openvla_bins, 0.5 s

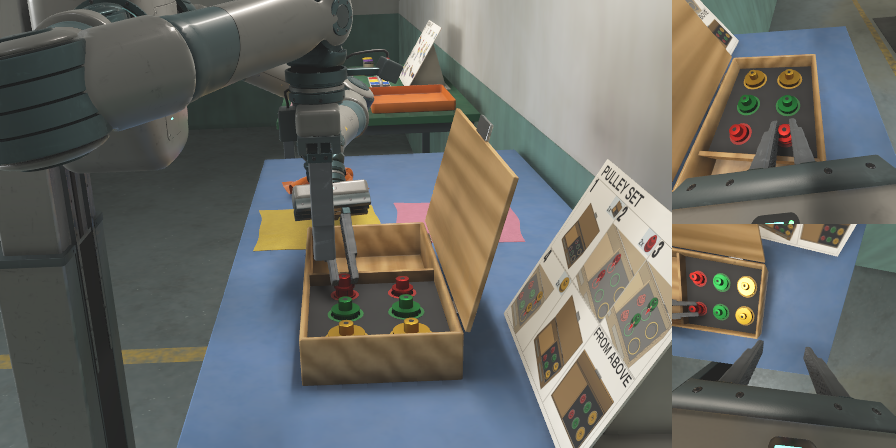R -14 15 923, 4 94 34, 2 34 -94, 75. L 13 85 1263, 16 90 -42, -98 10 -16, 21. Base. Camera 1379, -4 -94 -33

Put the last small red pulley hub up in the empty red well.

128 128 128 128 128 128 150 128 136 131 128 128 128 26 128 128 128
